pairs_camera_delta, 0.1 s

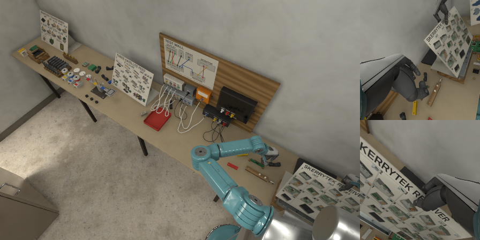R 845 356 1074, -17 72 68, 53 -51 68, 0, tips 15 40 124, 22 51 126, 3 51 125. L 489 233 1136, 10 72 68, -91 34 -23, 10, tips 17 -29 107, 18 -65 108, 6 -43 74. Base. Camera 1418, 1 -54 -84

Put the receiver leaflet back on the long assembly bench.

R: position x=-3 y=+2 z=-5 rotation rx=+0.5 ry=+0.4 rz=-0.3 thumb thumb_x=+4 thumb_y=+33 thumb_z=-17 index index_x=-3 index_y=-24 index_z=-13 middle middle_x=+2 middle_y=-12 middle_z=-7 | L: position x=+0 y=+0 z=+0 grip=-1 thumb thumb_x=+0 thumb_y=+1 thumb_z=+0 index index_x=+0 index_y=-1 index_z=+0 middle middle_x=+0 middle_y=+0 middle_z=-1 | base forward=+0 left=+0 turn_left=+0.0
